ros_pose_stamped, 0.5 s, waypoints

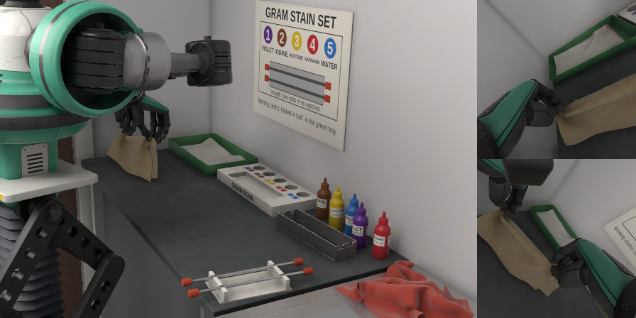R 428 154 964, 5 -1 -100, 99 10 5, 0, tips 18 49 120, 24 60 125, 4 53 124, -12 52 122, -27 54 109. L 486 333 935, 4 -2 -100, -99 10 -4, 0, tips 14 -56 118, 23 -51 123, 3 -58 126, -13 -52 122, -28 -54 110. Base. Camera -574 -1107 1422, 70 65 -31, 69 -73 1
right_pose: {position: {x: 0.4275, y: 0.1540, z: 0.9642}, orientation: {x: 0.672, y: 0.740, z: 0.012, w: 0.021}}
right_gripper: {position: 0.0000}
right_thumb: {thumb_x: 0.0183, thumb_y: 0.0487, thumb_z: 0.1199}
right_index: {index_x: 0.0239, index_y: 0.0599, index_z: 0.1255}
right_middle: {middle_x: 0.0043, middle_y: 0.0534, middle_z: 0.1236}
right_ring: {ring_x: -0.0124, ring_y: 0.0523, ring_z: 0.1220}
right_little: {little_x: -0.0272, little_y: 0.0541, little_z: 0.1094}
left_pose: {position: {x: 0.4860, y: 0.3325, z: 0.9345}, orientation: {x: -0.669, y: 0.743, z: -0.020, w: 0.005}}
left_gripper: {position: 0.0000}
left_thumb: {thumb_x: 0.0142, thumb_y: -0.0562, thumb_z: 0.1177}
left_index: {index_x: 0.0230, index_y: -0.0509, index_z: 0.1233}
left_middle: {middle_x: 0.0034, middle_y: -0.0582, middle_z: 0.1257}
left_ring: {ring_x: -0.0125, ring_y: -0.0517, ring_z: 0.1220}
left_little: {little_x: -0.0275, little_y: -0.0536, little_z: 0.1095}
base: {forward: 0.0000, left: 0.0000, turn_left: 0.000}

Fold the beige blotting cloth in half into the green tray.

right_pose: {position: {x: 0.4536, y: 0.1449, z: 0.9380}, orientation: {x: 0.671, y: 0.740, z: 0.023, w: 0.036}}
right_thumb: {thumb_x: 0.0196, thumb_y: 0.0694, thumb_z: 0.1081}
right_index: {index_x: 0.0201, index_y: 0.0406, index_z: 0.1172}
right_middle: {middle_x: 0.0044, middle_y: 0.0482, middle_z: 0.1207}
right_ring: {ring_x: -0.0125, ring_y: 0.0527, ring_z: 0.1220}
right_little: {little_x: -0.0271, little_y: 0.0541, little_z: 0.1094}
left_pose: {position: {x: 0.5061, y: 0.3249, z: 0.9140}, orientation: {x: -0.669, y: 0.742, z: -0.035, w: 0.014}}
left_gripper: {position: 0.0004}
left_thumb: {thumb_x: 0.0195, thumb_y: -0.0701, thumb_z: 0.1085}
left_index: {index_x: 0.0201, index_y: -0.0393, index_z: 0.1177}
left_middle: {middle_x: 0.0041, middle_y: -0.0474, middle_z: 0.1205}
left_little: {little_x: -0.0275, little_y: -0.0535, little_z: 0.1095}
base: {forward: 0.0001, left: 0.0001, turn_left: 0.000}
